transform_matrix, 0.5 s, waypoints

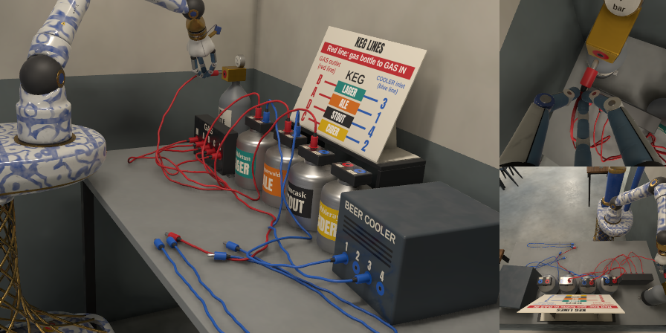R 629 230 1047, 35 33 -88, -4 -93 -37, 4, tips 0 -14 148, 3 5 147, -8 6 146. Base. Camera -254 -1722 1478, 45 83 -33, 88 -46 6
matrix: 0.935 -0.041 0.353 0.629 -0.166 -0.929 0.331 0.230 0.314 -0.368 -0.875 1.047; gripper: 0.004; thumb: 0.000 -0.014 0.148; index: 0.003 0.005 0.147; middle: -0.008 0.006 0.146
base: 0.000 0.000 0.000

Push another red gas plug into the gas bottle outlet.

matrix: 0.944 -0.047 0.327 0.634 -0.161 -0.929 0.333 0.228 0.288 -0.367 -0.885 1.043; gripper: 0.000; thumb: 0.000 -0.006 0.144; index: -0.002 -0.001 0.143; middle: -0.004 0.002 0.144
